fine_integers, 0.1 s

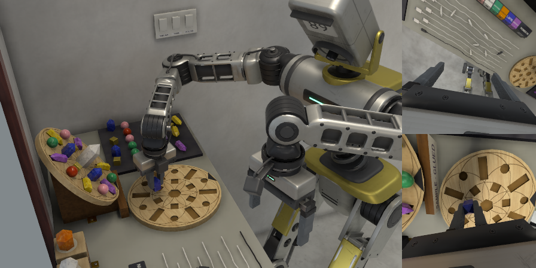R 435 -295 868, -1 -14 -99, -100 1 1, 20. L 470 210 1130, 0 0 -100, 0 -100 0, 110. Base. Camera 931 624 1728, -49 -67 -56, -80 60 -3
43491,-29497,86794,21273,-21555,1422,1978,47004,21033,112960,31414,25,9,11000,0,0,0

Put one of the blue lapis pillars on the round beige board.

44284,-27596,85374,20724,-22122,1421,0,46994,21027,112959,31408,26,3,11000,-5,0,0
